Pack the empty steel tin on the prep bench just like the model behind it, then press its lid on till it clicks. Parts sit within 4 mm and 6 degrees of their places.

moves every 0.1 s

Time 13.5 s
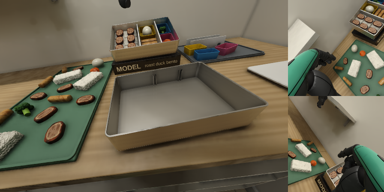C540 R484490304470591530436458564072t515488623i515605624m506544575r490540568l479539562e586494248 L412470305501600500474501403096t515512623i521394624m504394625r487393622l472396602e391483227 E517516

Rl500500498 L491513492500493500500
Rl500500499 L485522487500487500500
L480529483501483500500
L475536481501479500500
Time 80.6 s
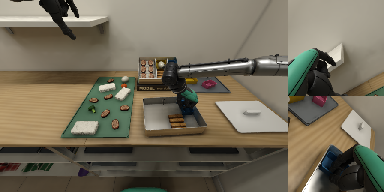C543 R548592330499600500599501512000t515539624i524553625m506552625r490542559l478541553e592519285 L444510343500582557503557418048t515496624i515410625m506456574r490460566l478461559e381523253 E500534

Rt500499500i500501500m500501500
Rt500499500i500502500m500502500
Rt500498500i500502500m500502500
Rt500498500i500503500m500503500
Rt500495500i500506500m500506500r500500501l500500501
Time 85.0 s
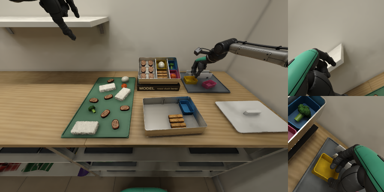C543 R581580386499600500497500600018t515530625i524563625m507563625r490540566l479539560e603525279 L444510343500582557503557418048t515496624i515410625m506456574r490460566l478461559e380523253 E500534

R499504500
R498509499
R498516499
R500522499
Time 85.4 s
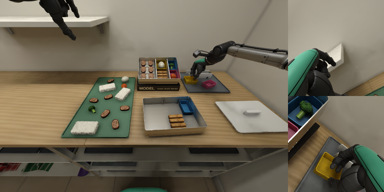C543 R580584386499600500497500600018t515530625i524563625m507563625r490540566l479539560e603526280 L444510343500582557503557418048t515496624i515410625m506456574r490460566l478461559e380523253 E500534

R500523500
R500519500e498504503
R500512500
hold
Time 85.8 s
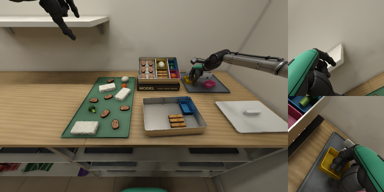C543 R580592386498600500497500600018t515530625i524563625m507563625r490540566l479539560e602528280 L444510343500582557503557418048t515496624i515410625m506456574r490460566l478461559e380523253 E500534

hold
hold
hold
Rt500504500i500497500m500497500
Rt500506500i500495500m500495500
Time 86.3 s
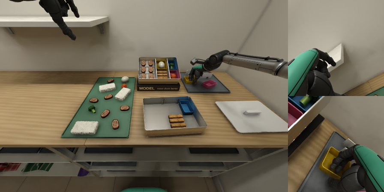C543 R580592386498600500497500600015t515532625i524562626m507562625r490540566l479539560e602528280 L444510343500582557503557418048t515496624i515410625m506456574r490460566l478461559e380523253 E500534

Rt500506500i500495500
Rt500505500i500494500m500495500
Rt500505500i500494500m500495500
Rt500505500i499494500m500495500
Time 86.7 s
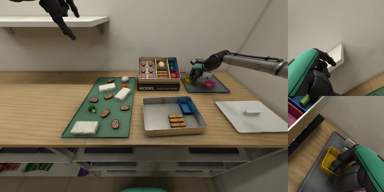C543 R580592386498600500497500600002t515539625i524555626m507555625r490540566l479539560e602528280 L444510343500582557503557418048t515496624i515410625m506456574r490460566l478461559e380523253 E500534

Rt500505500i499494500m500495500
Rt500503499i499498499m500499499
Rt500507497i499497498m499498498r500500498l500501498
Ri499497498r500500497l501500497
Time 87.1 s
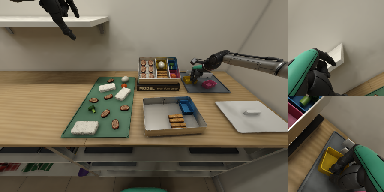C543 R580592386498600500497500600000t515539625i523551626m506554625r490540565l478539559e603528280 L444510343500582557503557418048t515496624i515410625m506456574r490460566l478461559e380523253 E500534

Rt501508497i500500499l501500497
R500499500t502507498i500501499r500500497l501500497
R500493500
R500485500i500501499r500500497l500501498
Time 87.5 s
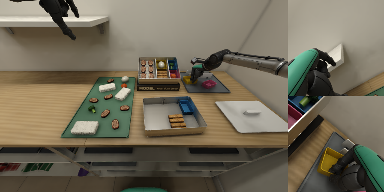C543 R580590386498600500497500600000t514539625i523551626m506554625r490540562l479539555e602528280 L444510343500582557503557418048t515496624i515410625m506456574r490460566l478461559e380523253 E500534

R500474499
R500468499
R500466499t501507498i501501499r500501499l500501499
R501468500500501500500
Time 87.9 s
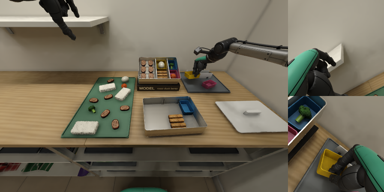C543 R580578385499600500497500600000t514539625i523551626m506554625r490541560l478541554e603525279 L444510343500582557503557418048t515496624i515410625m506456574r490460566l478461559e380523253 E500534

R501471500500505500500
R500470500500509500500e495482501
R498464498500514499500
R496455496500518499500
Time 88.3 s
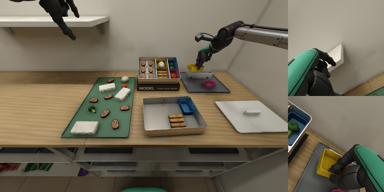C543 R580564385499600500513500599000t514539625i524551626m506554625r490541559l478541554e601518278 L444510343500582557503557418048t515496624i515410625m506456574r490460566l478461559e380523253 E500534

R488452487500521500500
R479454478500523500500
R469467467499525500500
R461482460499525500500e494475491
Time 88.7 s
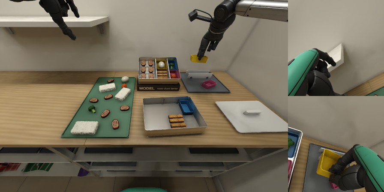C543 R571548375499600501544500590000t514539625i524551626m506554625r490541559l478541554e599508276 L444510343500582557503557418048t515496624i515410625m506456574r490460566l478461559e380523253 E500534

R457494456499525500500
R456498454499525500500
R456500454499525500500
R456500454499525500500e478484505
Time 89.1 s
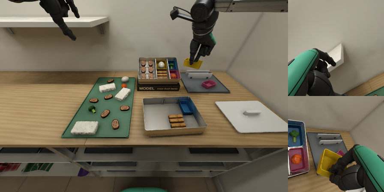C543 R554547357499600501573499568000t514539625i524551626m506554625r490541559l478541554e595500275 L444510343500582557503557418048t515496624i515410625m506456574r490460566l478461559e380523253 E500534

R456501454499525500500e474484506
R456502454498525500500e471486508
R456508455498524500500e468487509
R459517458498524500500e464486507
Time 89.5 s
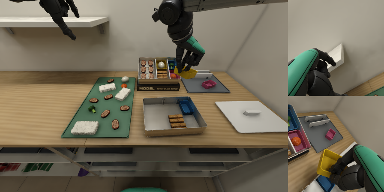C542 R536549338500600501592499539000t514539625i524551626m506554625r490541559l478541554e584494278 L444510343500582557503557418048t515496624i515410625m506456574r490460566l478461559e381523253 E500534

R467533466499524500500e464490508
R478545476499524501500e468499511
R488548488499521501500e477509514
R496544495498518501500t502507498i500501499m500499500r500501499e484516515
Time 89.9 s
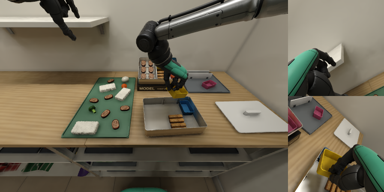C542 R529566329500600501600499508000t514539625i524551626m506554625r490541559l478541554e572493282 L444510343500582557503557418048t515496624i515410625m506456574r490460566l478461559e381523253 E500534

R500534499499514501500
R501525499499510500500
R500513499500505500500
hold
